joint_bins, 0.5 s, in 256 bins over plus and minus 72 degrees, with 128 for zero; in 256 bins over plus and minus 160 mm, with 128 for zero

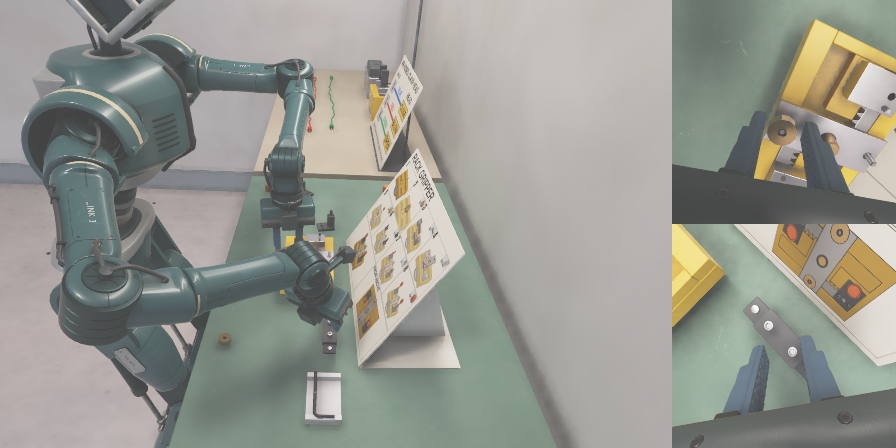R joints 58 66 -77 106 -96 55 -23, 454 -253 51, 21 37 -90, 86 -51 -1, 30. L joints 90 2 -106 96 -92 75 -166, 363 -67 85, 1 1 -100, 98 17 1, 33. Torso joints 422. Base. Camera 435 -957 705, 3 85 -53, 100 -1 5

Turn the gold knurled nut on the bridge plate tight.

128 128 128 128 128 128 128 69 129 128 128 129 128 128 196 77 127 128 128 128
